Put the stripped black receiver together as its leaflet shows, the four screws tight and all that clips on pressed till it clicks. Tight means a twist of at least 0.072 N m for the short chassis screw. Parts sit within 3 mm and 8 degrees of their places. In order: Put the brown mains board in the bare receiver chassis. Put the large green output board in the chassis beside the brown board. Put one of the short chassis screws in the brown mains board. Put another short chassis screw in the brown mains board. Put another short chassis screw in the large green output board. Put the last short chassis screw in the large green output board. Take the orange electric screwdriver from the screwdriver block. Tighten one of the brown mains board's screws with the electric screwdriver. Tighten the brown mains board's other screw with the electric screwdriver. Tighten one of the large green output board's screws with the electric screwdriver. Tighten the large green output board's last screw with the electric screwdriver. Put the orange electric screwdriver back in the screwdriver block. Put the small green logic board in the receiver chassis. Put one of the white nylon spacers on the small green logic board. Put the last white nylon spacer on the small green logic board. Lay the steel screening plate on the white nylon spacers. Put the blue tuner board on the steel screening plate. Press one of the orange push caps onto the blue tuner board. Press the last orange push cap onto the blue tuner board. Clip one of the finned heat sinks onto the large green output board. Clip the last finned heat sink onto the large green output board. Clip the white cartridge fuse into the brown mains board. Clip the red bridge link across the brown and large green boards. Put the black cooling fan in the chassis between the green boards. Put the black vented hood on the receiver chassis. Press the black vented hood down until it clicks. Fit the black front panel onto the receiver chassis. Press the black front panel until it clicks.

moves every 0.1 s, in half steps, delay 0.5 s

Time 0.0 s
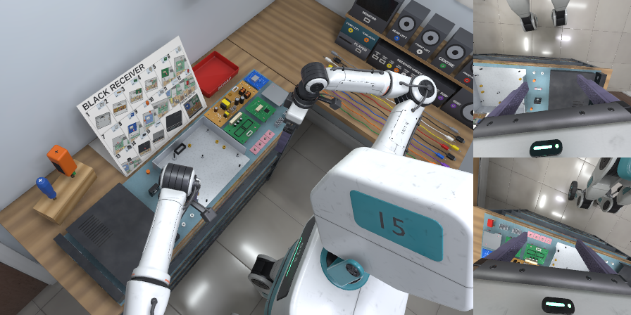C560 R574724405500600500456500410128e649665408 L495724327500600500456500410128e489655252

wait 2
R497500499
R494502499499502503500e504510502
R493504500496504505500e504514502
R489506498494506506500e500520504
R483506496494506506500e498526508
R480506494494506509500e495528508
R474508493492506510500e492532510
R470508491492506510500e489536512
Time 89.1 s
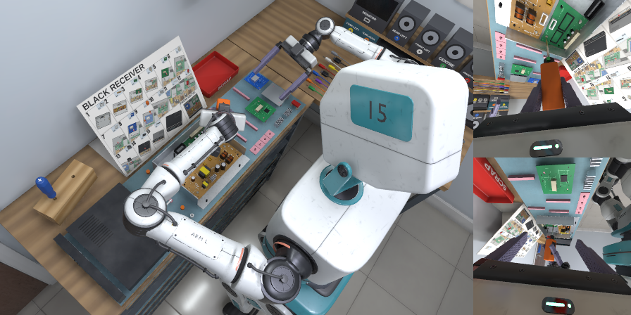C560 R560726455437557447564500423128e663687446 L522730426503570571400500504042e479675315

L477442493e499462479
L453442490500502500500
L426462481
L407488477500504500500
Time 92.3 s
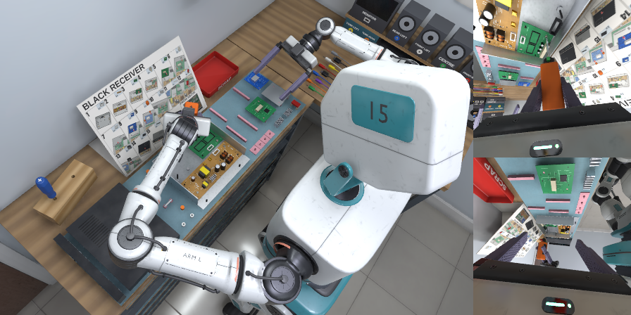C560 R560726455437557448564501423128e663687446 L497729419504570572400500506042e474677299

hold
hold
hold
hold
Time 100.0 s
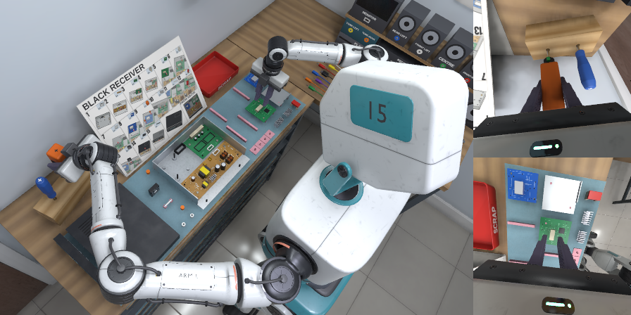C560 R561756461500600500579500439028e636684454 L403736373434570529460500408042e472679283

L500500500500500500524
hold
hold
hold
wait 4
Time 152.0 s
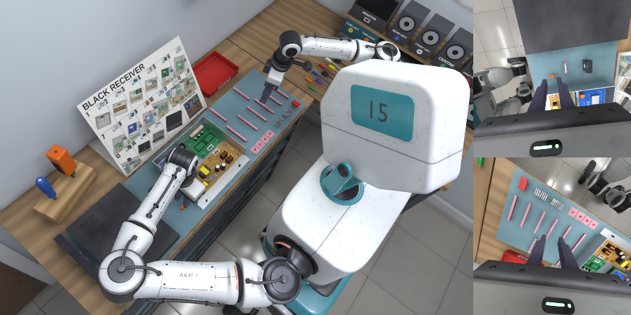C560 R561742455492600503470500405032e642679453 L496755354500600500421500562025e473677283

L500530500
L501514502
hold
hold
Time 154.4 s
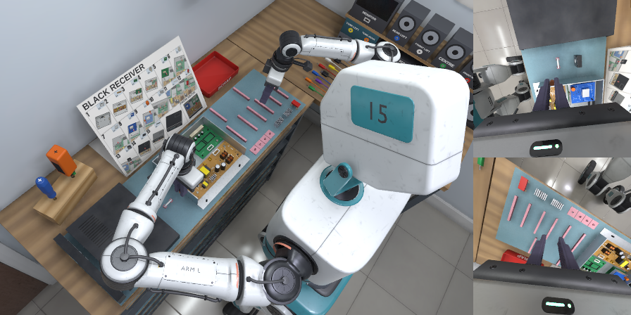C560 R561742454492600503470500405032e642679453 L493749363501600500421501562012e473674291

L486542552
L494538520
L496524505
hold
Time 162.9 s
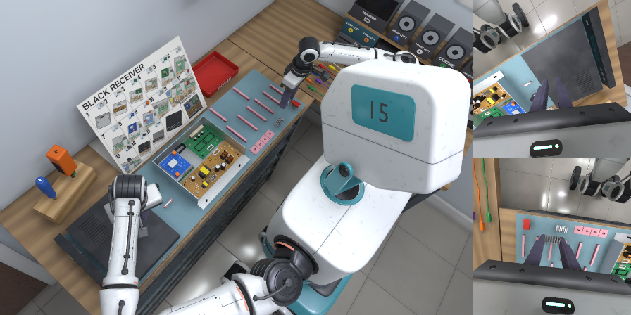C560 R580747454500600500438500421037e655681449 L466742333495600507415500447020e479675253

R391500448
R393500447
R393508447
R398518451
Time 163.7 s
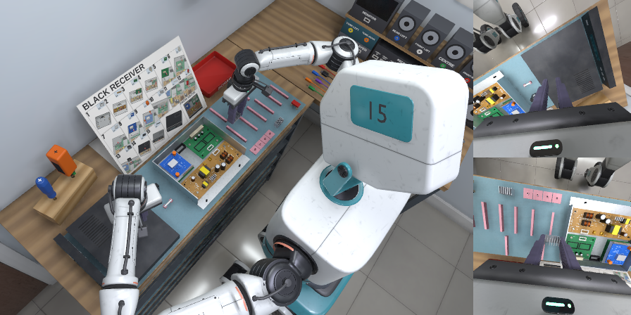C560 R532746431501600500438500421037e604677450 L466742333495600507415500447020e479675253

R501526502
hold
hold
hold
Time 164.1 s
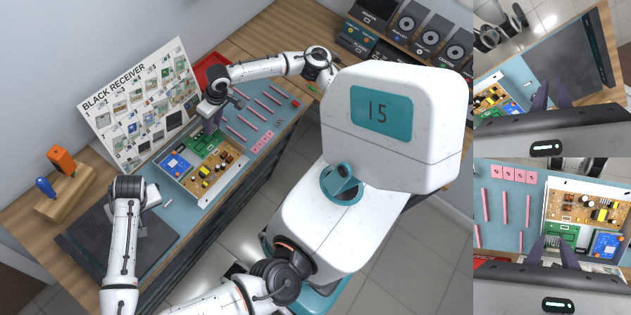C560 R514755422501600500438500421037e586682442 L466742333495600507415500447020e479675253

R503508501
R503516501
R500518500
R498512501
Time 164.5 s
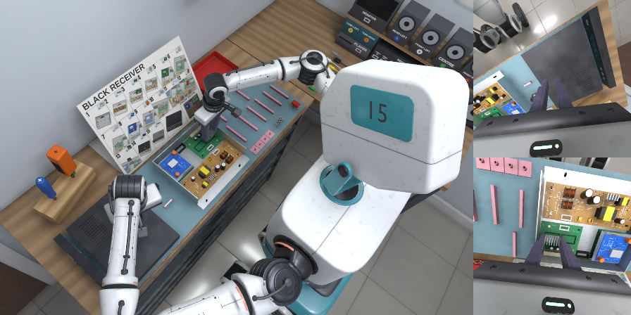C560 R513762422500600500438500421037e586685441 L466742333495600507415500447020e479675253

R500506500
hold
hold
R500510500
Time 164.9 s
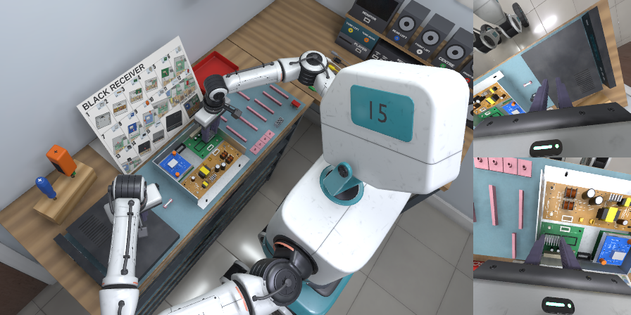C560 R514764422500600500438500421037e586686442 L466742333495600507415500447020e479675253

R500516500
R500520500
R500524500
R500526500
R500522500
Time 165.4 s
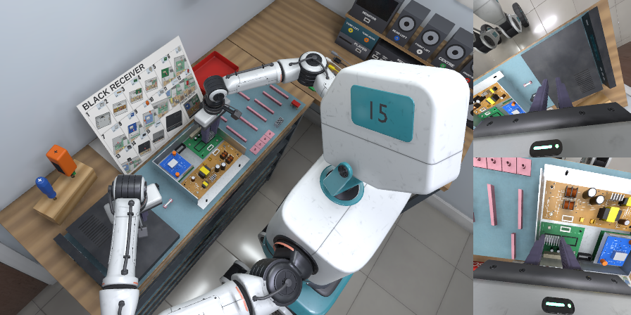C560 R514765422500600500438500421037e586687441 L466742332495600507415500447020e479675253

R500516500
R500508500
R500502500
R500496500
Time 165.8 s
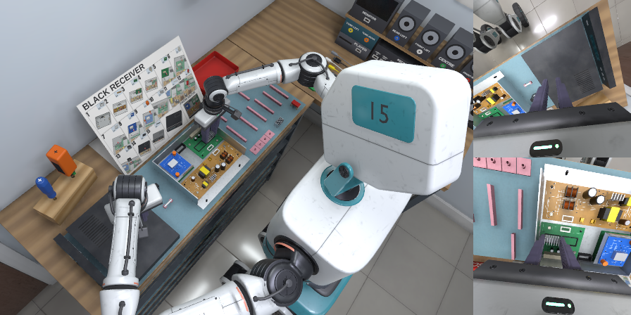C560 R514765422500600500438500421037e585687441 L466742332495600507415500447020e479675253

hold
hold
R500496500500500500510
R500496500500500500507
hold
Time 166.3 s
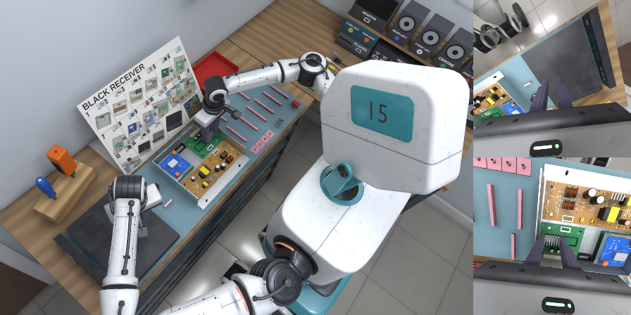C560 R514765422500600500438500421037e586687441 L466742332495600507415500447020e479675253

hold
hold
hold
hold
hold
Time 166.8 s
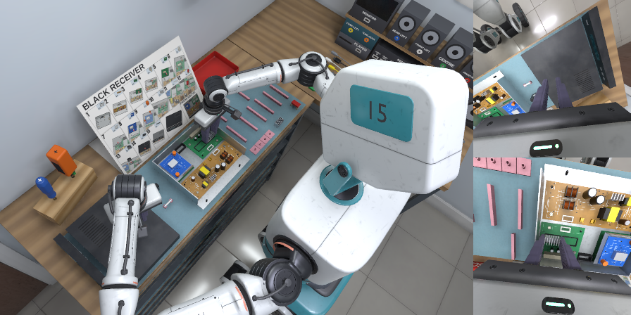C560 R514765422500600500438500421043e586687441 L466742333495600507415500447020e479675253

R500478500
R503454501500498500500
R521434508500484500500
R547430518500468500488e544460524
R576450530500450500500e576468537
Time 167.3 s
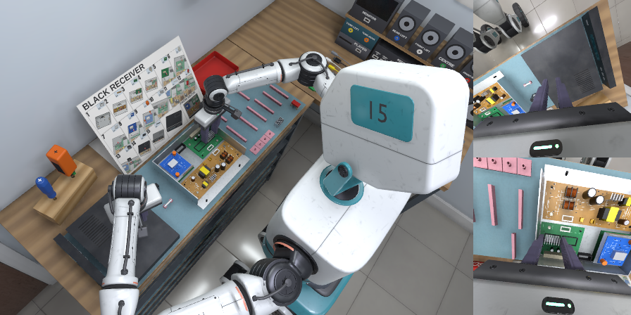C560 R514764422500600500438500421044e586687441 L466742333495600507415500447020e479675253

R600476538499434498500e598490542
R610492542499426498500e606500537
R612500542501426497500e610500527
R614502541501426497500
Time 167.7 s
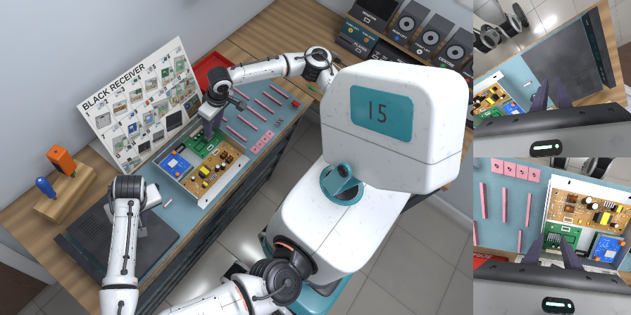C560 R517753423499600500445500416044e588683443 L466742332495600507415500447020e479675253

R614502541501424497500
R612502542499424498500
R610506542499426498500
R603516539501432497500
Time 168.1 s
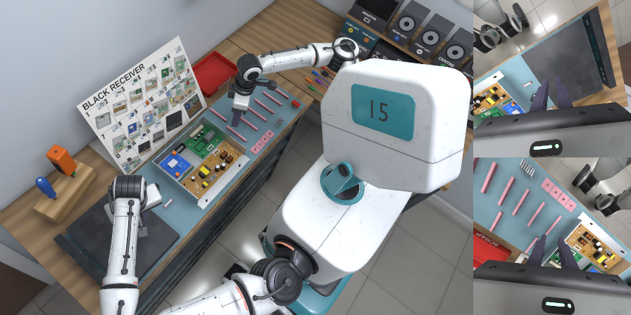C560 R539748432499600500493500400032e609679451 L466742333495600507415500447020e479675253

R591524535501438497500
R562530522501458497500
R531532511501480497500
R509520504500492500500
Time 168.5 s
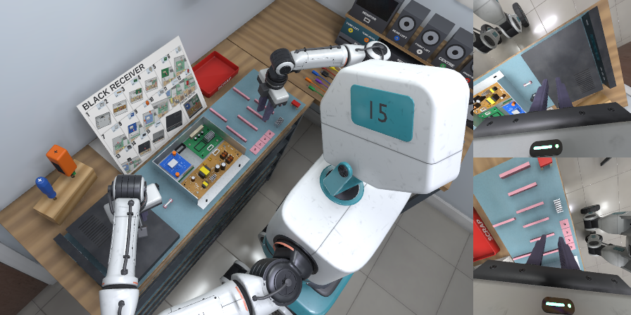C560 R564748441499600500548500412032e635680454 L466742333495600507415500447020e479675253

R501506502500498500500
hold
hold
R500516500
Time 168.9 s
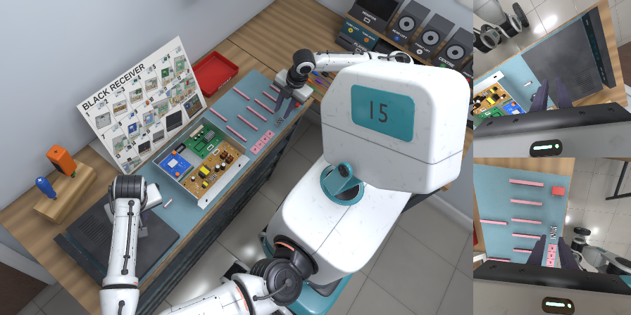C560 R580754447500600500578500437032e655683449 L466742333495600507415500447020e479675253

R500534500
R500548500
R500552500
R501542497e495500503
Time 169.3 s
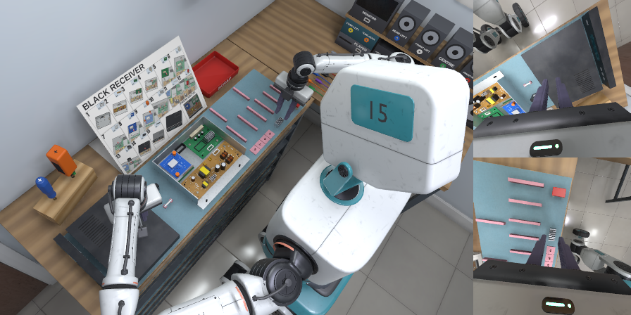C560 R581755447500600500579500439032e656684449 L466742333495600507415500447020e479675253

R499528498e498498501
R500512500
hold
hold
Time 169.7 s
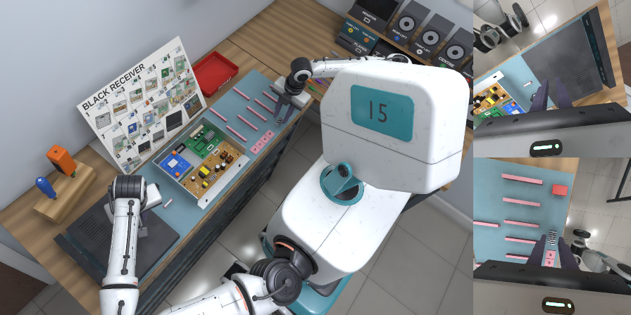C560 R581764447500600500579500438032e655686449 L466742333495600507415500447020e479675253

R500500500500500500468
hold
hold
hold
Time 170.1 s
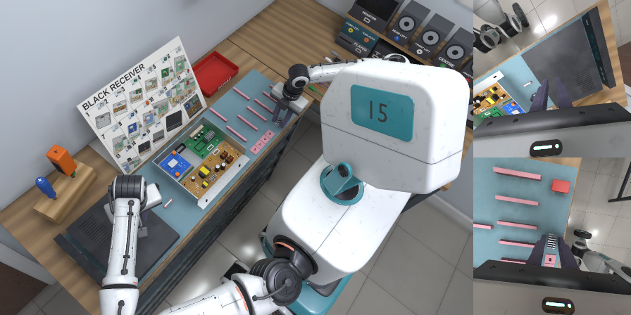C560 R581769447500600500579500438032e655686449 L466742333495600507415500447020e479675253

R500500500
hold
hold
hold
R500478500
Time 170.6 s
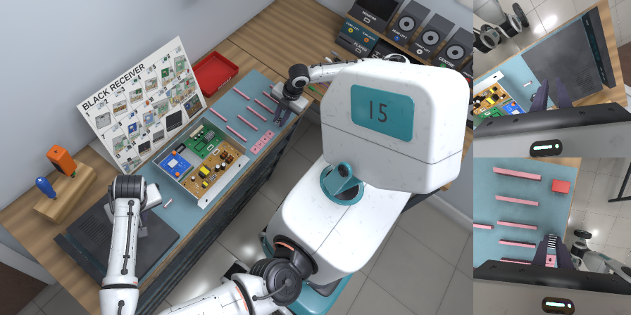C560 R581769447500600500579500438019e655686449 L466742333495600507415500447020e479675253

R500452500
R497424499
R487408494
R455422479
R420448463
R400474455e392478524
R393490452
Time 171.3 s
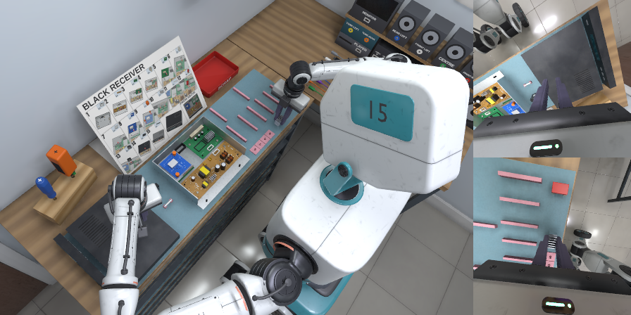C560 R581764447500600500579500438019e655685449 L466742333495600507415500447020e479675253

R392498450
R394500449
R392500450
R392500450e387492475
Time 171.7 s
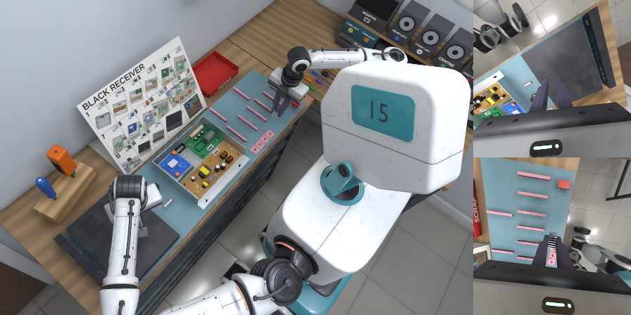C560 R571747443500600500579500438019e646681452 L466742333495600507415500447020e479675253

R393502452e394492468
R393502452e399498460
R393508452e397504450
R400520455e409512447
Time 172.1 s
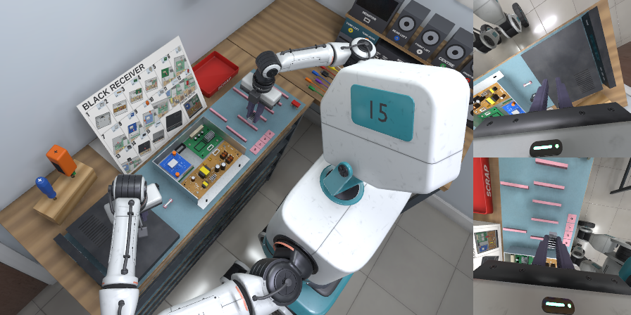C560 R548746432501600500579499438019e619679453 L466742333495600507415500447020e479675253

R424546466
R451570479
R476566492
R493548500
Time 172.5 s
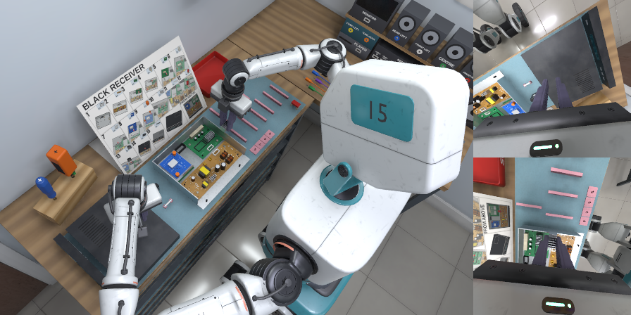C560 R524746421501600500579499438019e594678446 L466742333495600507415500447020e479675253

R501524502
hold
R501500502
hold
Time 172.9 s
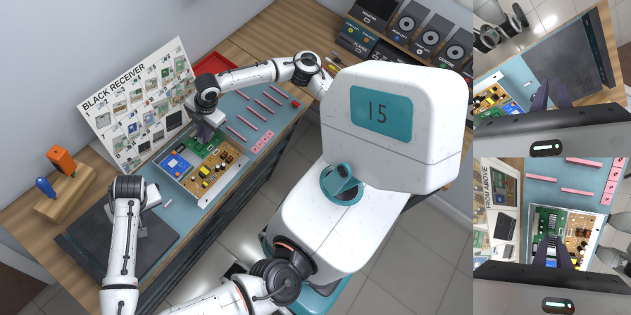C560 R507755412501600500579499438019e578683436 L466742332495600507415500447020e479675253

hold
R501508502
R500516500
R498518501
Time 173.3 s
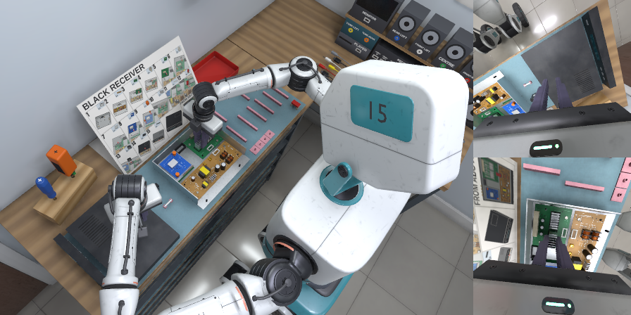C560 R506762412500600500579500438019e577687435 L466742333495600507415500447020e479675253

R500514500
hold
R500506500
hold
hold
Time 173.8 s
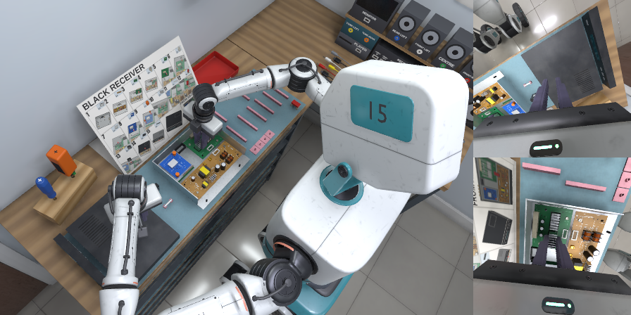C560 R506764412500600500579500438019e577687435 L466742333495600507415500447020e479675253

R500512500
R500516500
R500522500
R500526500
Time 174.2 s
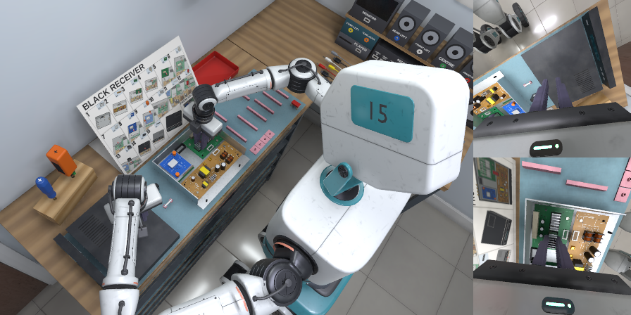C560 R506765413500600500579500438019e577688435 L466742332495600507415500447020e479675253

hold
R500522500
R500516500
R500508500
R500502500e497492499
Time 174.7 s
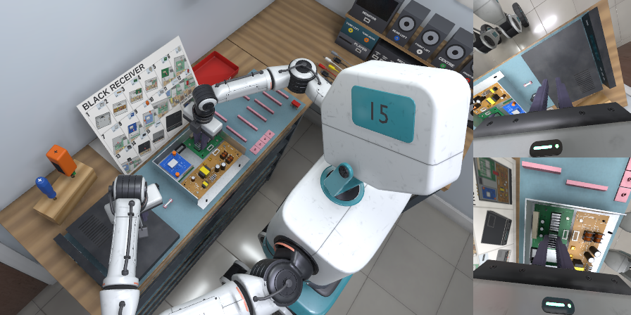C560 R506765413500600500579500438019e577688435 L466742332495600507415500447020e479675253

R500496500
hold
hold
hold
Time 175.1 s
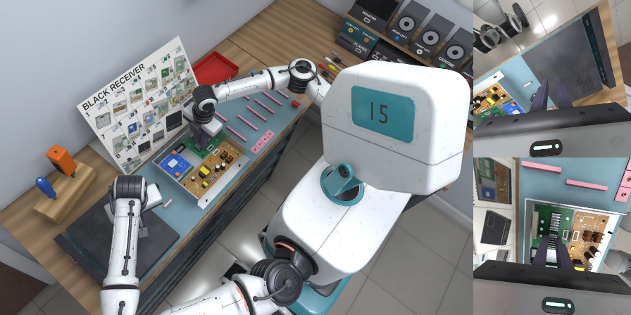C560 R506765412500600500579500438019e577689435 L466742332495600507415500447020e479675253

R500496500500500500510
R500496500500500500507
hold
hold
hold
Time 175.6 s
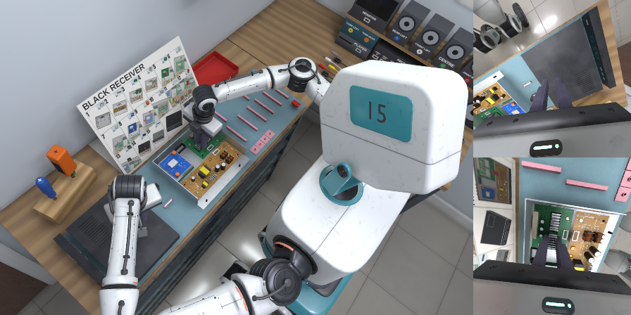C560 R506765412500600500579500438019e577687435 L466742333495600507415500447020e479675253

hold
hold
hold
R500480500 L503502508504510502497
R503456501500502500500 L509506518509524504500
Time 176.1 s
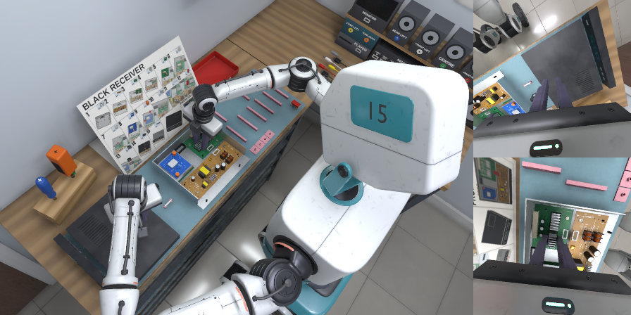C560 R506764412500600500579500438026e577687435 L466742333495600507415500447020e479675253

R516432511500510500500 L516508528515540505500
R535424525498522501500 L521508536519552507500
R558436546498536501500 L527510542522560505500
R579456561497550502500e587474551 L529512546524562504500e504508488
R588470567497556502500e604480552 L531512544526562500500
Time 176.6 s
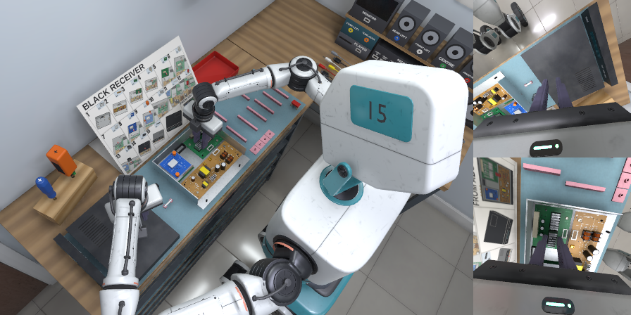C560 R506761413500600500579500438026e577686435 L467742334495599509412500452020e479675253

R591478568497558502500e605486542 L531512544527564497500
R591482568497558502500 L531516542525564494500
R590482571498558501500 L533516541523564492500
R590480571498558501500 L534518538521560492500
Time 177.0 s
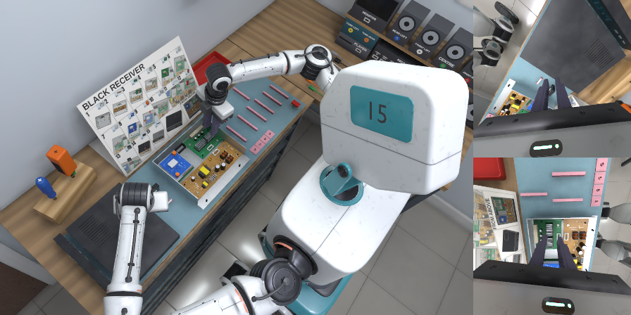C560 R516747420498600499564501423026e586680442 L472744342498597526400501491017e480678250

R590482571499558503500 L529522531517552489500
R588492567499556503500 L521524522513538491500
R578504559501550502500e585506496 L513524513508524495500e490508521
R554516539500534500500e553504494 L506514506
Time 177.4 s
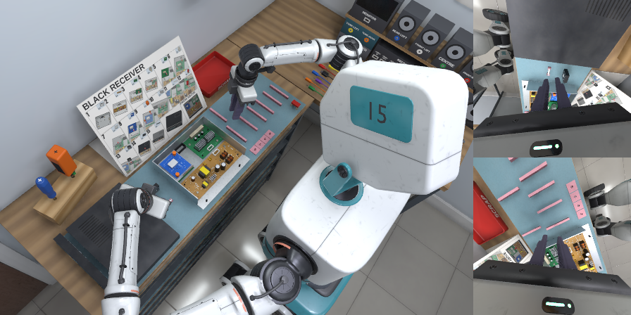C560 R536741435494600499524500403026e610676451 L479748352518590540408501539017e480681250

R528522522500516500500
R511516510500506500500
hold
hold
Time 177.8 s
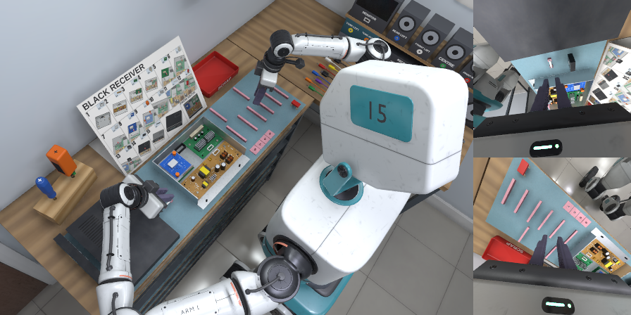C560 R555739450491600501481500402026e634677453 L484753358538583540427500569017e477685258

hold
L500500500500494500500
L498500501500486500500
L497500499500484500500
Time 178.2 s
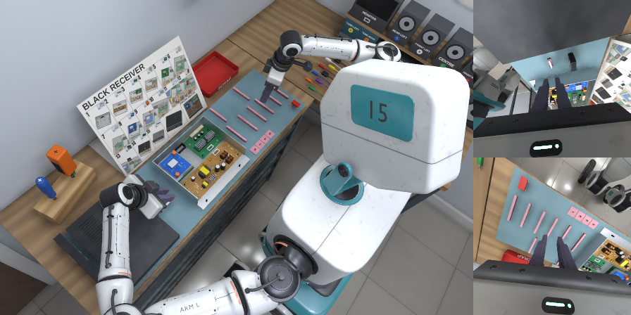C560 R561742455491600502469500405026e642679452 L485754358539583540429500570017e476685259

L497500499500486500500
L498500501
hold
hold
hold
